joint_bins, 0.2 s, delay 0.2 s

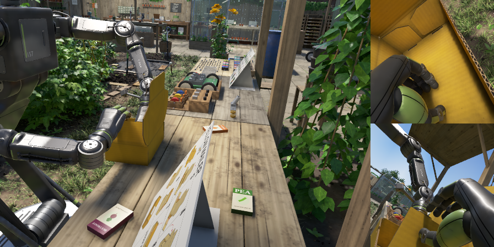R joints 23 34 -24 71 141 -80 -98, 449 -145 147, 5 90 -44, 2 44 90, 28, tips 16 26 125, 21 69 125, 4 69 125, -13 70 122, -28 72 109. L joints 90 12 -135 72 -19 24 102, 492 4 17, -1 0 -100, -7 100 0, 29, tips 16 -26 124, 21 -69 125, 4 -71 125, -13 -72 122, -27 -75 109. Torso joints 443. Base. Camera 763 -1017 514, -8 93 -37, 99 11 5

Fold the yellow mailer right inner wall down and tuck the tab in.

136 136 119 133 109 135 138 78 128 127 128 128 128 128 128 128 128 128 128 128 128 128 128 128 128 128 128 128 128 128 90 128 128 128 128 128 128 128 128 128 128 128 128 128 128 128 128 128 128 128
